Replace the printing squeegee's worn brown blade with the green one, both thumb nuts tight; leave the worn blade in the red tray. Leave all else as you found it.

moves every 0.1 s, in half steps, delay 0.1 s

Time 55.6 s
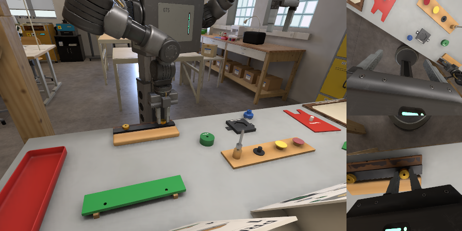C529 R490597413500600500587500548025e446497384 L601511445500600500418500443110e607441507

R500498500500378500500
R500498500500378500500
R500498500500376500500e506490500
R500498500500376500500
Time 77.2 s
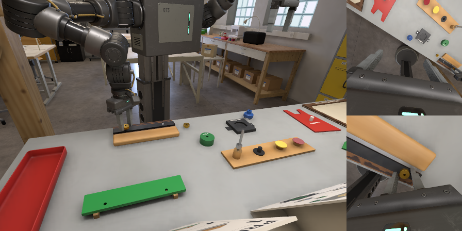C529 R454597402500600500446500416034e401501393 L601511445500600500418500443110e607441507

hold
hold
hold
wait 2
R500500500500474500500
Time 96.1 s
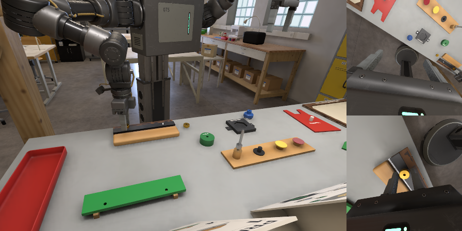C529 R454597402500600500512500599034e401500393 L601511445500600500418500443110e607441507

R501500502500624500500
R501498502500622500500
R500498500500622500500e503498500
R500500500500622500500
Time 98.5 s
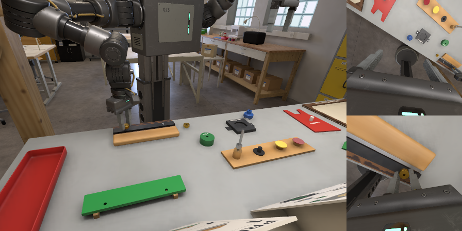C529 R454597402500600500447500415025e401501393 L601511445500600500418500443110e607441507

R500498500500410500500
R501498502500384500500
R501498502500378500500e500494497
R501498502500376500500
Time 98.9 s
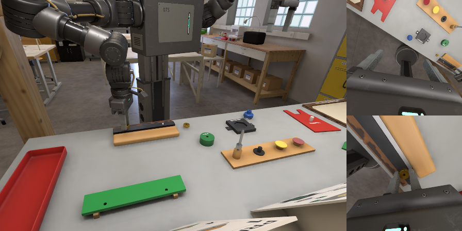C529 R454597402500600500503500400025e401501393 L601511445500600500418500443110e607441507

R500498500500376500500
R501498502500376500500
R500498500500378500500e499494498
R500498500500376500500
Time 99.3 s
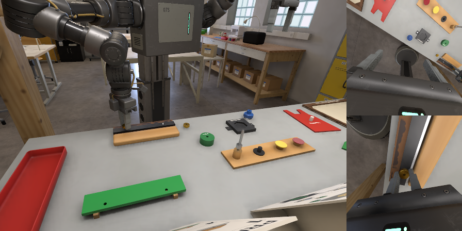C529 R454597402500600500576500435025e401501393 L601511445500600500418500443110e607441507

R500498500500378500500
R501498502500378500500
R501498502500376500500e502496499
R500498500500376500500
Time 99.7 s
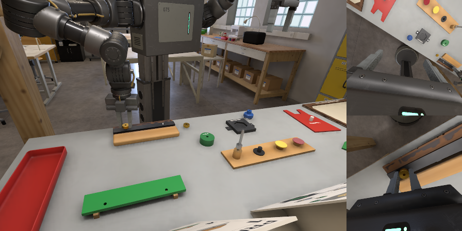C529 R454597402500600500599500513025e401501393 L601511445500600500418500443110e607441507

R500498500500378500500
R500498500500378500500
R498498501500376500500e500494500
R498498501500378500500
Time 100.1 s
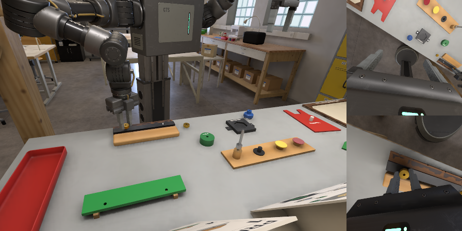C529 R454597402500600500557500582025e401501393 L601511445500600500418500443110e607441507

R500498500500376500500
R500498500500376500500
R500498500500376500500e500496500
R500498500500376500500
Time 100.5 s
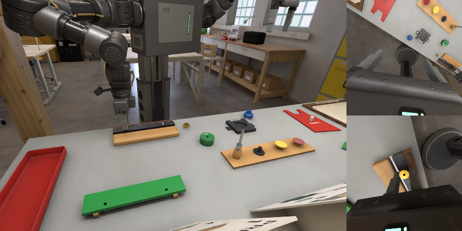C529 R454597402500600500477500597025e401500393 L601511445500600500418500443110e607441507

R500498500500376500500
R500498500500378500500
R500498503500384500500e503492497
R501494502500424500500
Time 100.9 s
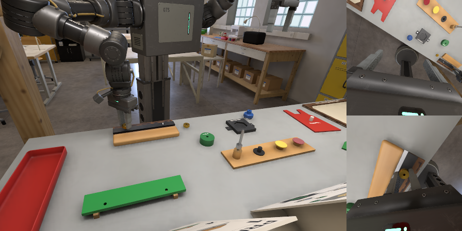C529 R454596402500600500412500548025e401500393 L601511445500600500418500443110e607441507

R500488500500466500500
R500474500
R498462501
R500458500
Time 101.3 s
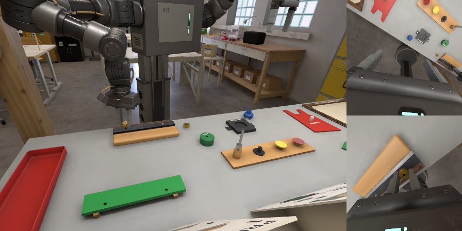C529 R454593402500600500403500526025e401498393 L601511445500600500418500443110e607441507

R498466501
R500480500
R500492500
hold
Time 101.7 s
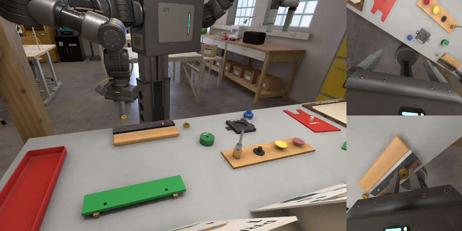C529 R454587402500600500403500526025e399495394 L601511445500600500418500443110e607441507

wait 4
R501500502
hold
hold
R500500500
hold
hold
R502500493500504500500
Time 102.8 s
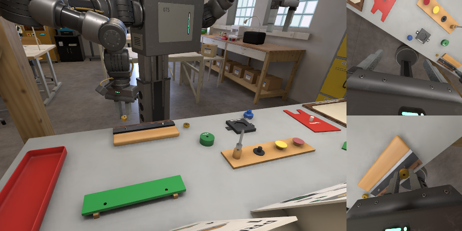C529 R454588402500600500403500526025e399495394 L601511445500600500418500443110e607441507

R507500481500510500500
R519500452500520500500
R529500421500530500500
R542498394500536500500
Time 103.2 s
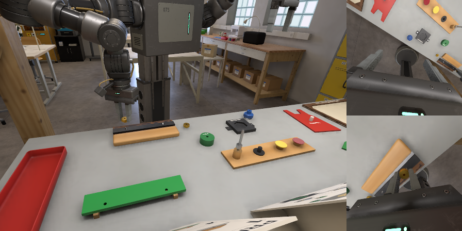C529 R456588398500600500405500532025e400495393 L600511445500600500418500443110e607441507

R552500377498538501500
R556504376498538501500e577494472
R556510382497538500500e581496474
R546530407497534500500e572514479
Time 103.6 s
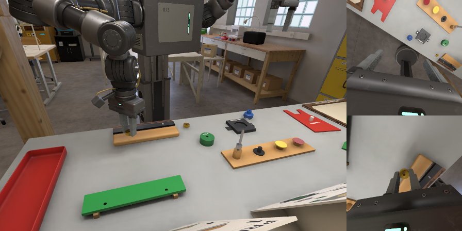C529 R465588376500600501416499555025e412494389 L601511445500600500418500443110e607441507

R534552436497526500500
R518568466497516500500
R505564485499508498500
R499546498
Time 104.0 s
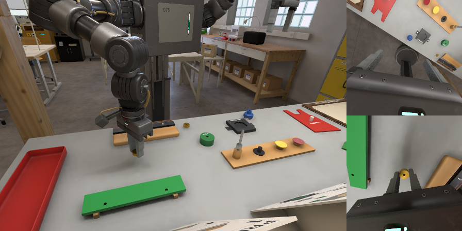C529 R472597361500600500428500569025e424499385 L601511445500600500418500443110e607441507

R498524501500500500515
hold
R501502502
hold
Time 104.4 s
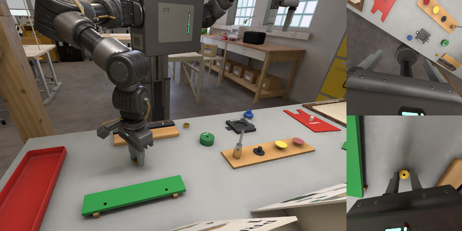C529 R472603361500600500429500570035e426502385 L600511445500600500418500443110e607441507

hold
hold
R498484501
R500464503500500500497
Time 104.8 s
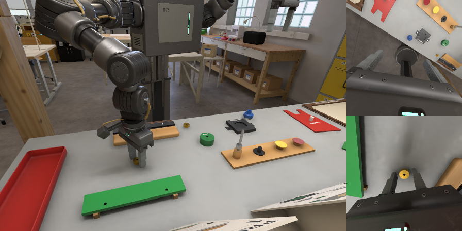C529 R472603361500600500429500570040e426502385 L601511445500600500418500443110e607441507

R501440504500502500500
R502432514500506500500
R503448540500516500500
R507476571500526500500
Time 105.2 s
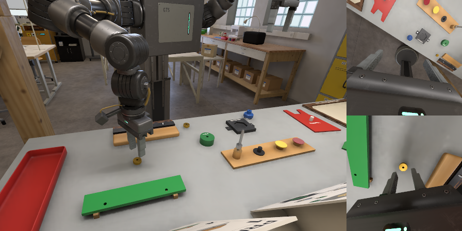C529 R473592363500600500431500572037e423497386 L601511445500600500418500443110e607441507

R506494604500534500500
R506500625501536502500e486502502
R501500638501536502500e493504501
R497500639500536500500e503506500
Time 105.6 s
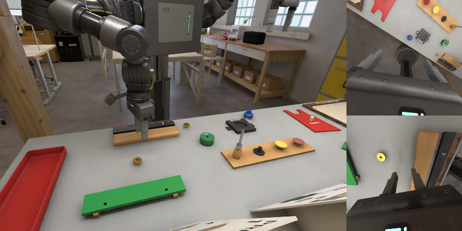C529 R474590383500600500448500586037e419497387 L600511445500600500418500443110e607441507

R492500621500536500500e509506498
R491498596502532499500
R492500560503524500500
R497502530
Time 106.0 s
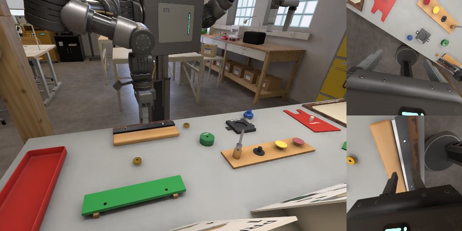C529 R472590406500600499469501595037e420497386 L601511445500600500418500443110e607441507

R501502510501504502500
hold
hold
hold
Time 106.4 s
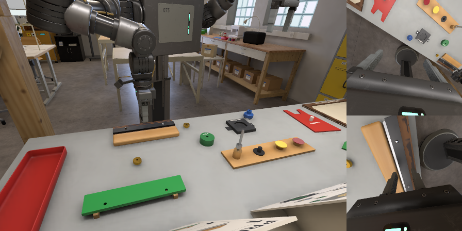C529 R472590408500600500472500596037e421498386 L601511445500600500418500443110e607441507

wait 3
R500502500493500498500
R500508500485500495500e513498497
R498520501478500493500e522502494
R498530501478498493500e524512494
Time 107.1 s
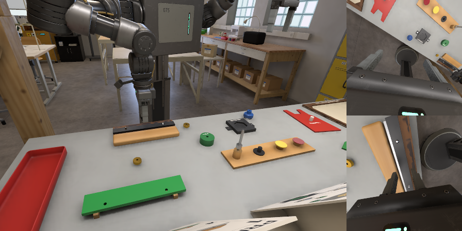C529 R472591408501600495472505596037e422498386 L601511445500600500418500443110e607441507

R500538503485498495500
R500538500
R500532500
R500520500
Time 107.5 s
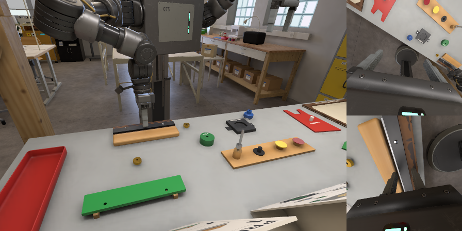C529 R472598408504599485472516595037e426502385 L601511445500600500418500443110e607441507

hold
hold
hold
R502504499500500500481
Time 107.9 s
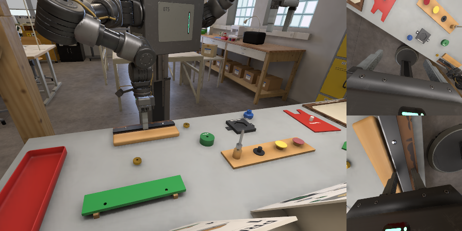C529 R472600408505599485472516595037e426504385 L601511446500600500418500443110e607441507

hold
hold
hold
R498504501
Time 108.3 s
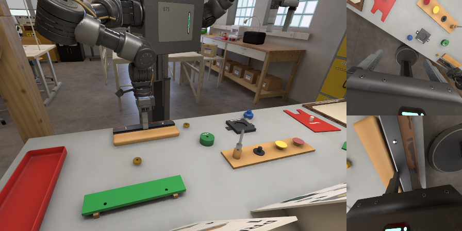C529 R472600408505599484472516595027e426504385 L601511446500600500418500443110e607441507

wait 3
R498500501
R498494501
R498482501
R502470496
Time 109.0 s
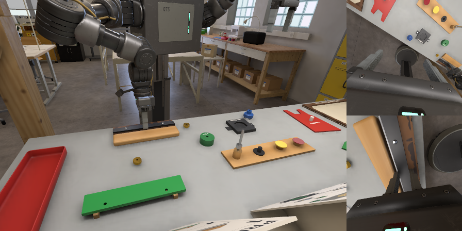C529 R472600408505599485472516595027e426504385 L601511445500600500418500443110e607441507

R507466481
R514472461503500500500
R523484426504500502500
R531496399507500502500
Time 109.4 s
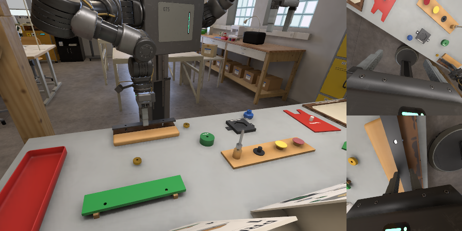C529 R473594404505599485472515595027e424499385 L601511446500600500418500443110e607441507

R533508389507500502500e504492499
R528520398507500502500
R519536428
R510548460503500500500
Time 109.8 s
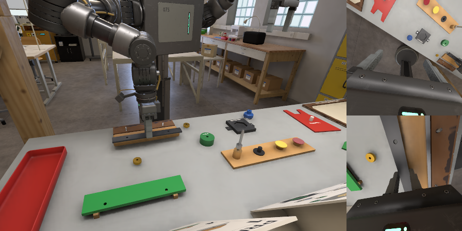C529 R479596384503600491471510595027e424498385 L601511445500600500418500443110e607441507

R502542485
R500528497500500500515
R501512502499500498513
hold
